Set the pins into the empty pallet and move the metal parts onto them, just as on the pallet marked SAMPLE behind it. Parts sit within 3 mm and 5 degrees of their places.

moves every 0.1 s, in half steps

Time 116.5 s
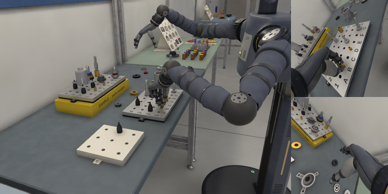C523 R495566601500600500401500512096t515488623i521606624m504606625r487607622l472604602e583552634 L511608488498600503546504411004t515464624i523443625m507447625r490458559l479460554e562572397

L502508496504500502500
L502516496506500503500t501496499i500504499
L501514499t500499500i500501500m500501500
L501508499501500501500t500501500i500499500m500499500
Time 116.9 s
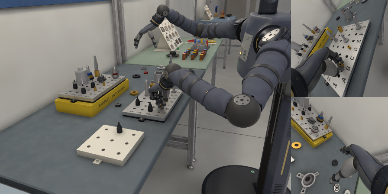C523 R495566600500600500401500512096t515488623i521606624m504606625r487607622l472604602e583552634 L511611488497600506546507411004t515464624i524443626m507447625r490458559l479460554e564573396

L500504500t500502500i499498500m500498500
Lt500503500i499497500m500496500
Lt500505500i500496500m500495500
Lt500509500i500494500m500490500r500501503l500500502
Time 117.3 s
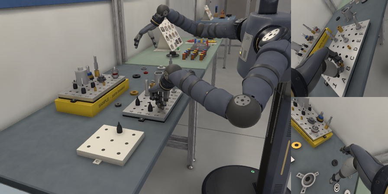C523 R495566600500600500401500512096t515488623i521606624m504606625r487607622l472604602e583552634 L511611488496600506546507411009t515465624i523439626m507444625r490458559l479460554e564573396

Lt500510501i501496500r500501505l500501504
Lt500510501
Lt500508501r500501503l501501503
Lr500500502
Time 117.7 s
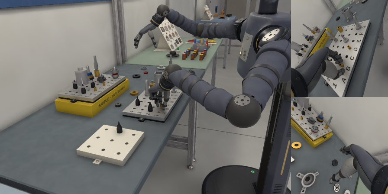C523 R495566600500600500401500512096t515488623i521606624m504606625r487607622l472604602e583552634 L511611488496600506546507411022t515472624i524435626m507436625r490459564l478461558e564573396

Lt500506501r500500502l500500502
Lt500505501
hold
Lt500504501
L500494497t500503501
L500474497
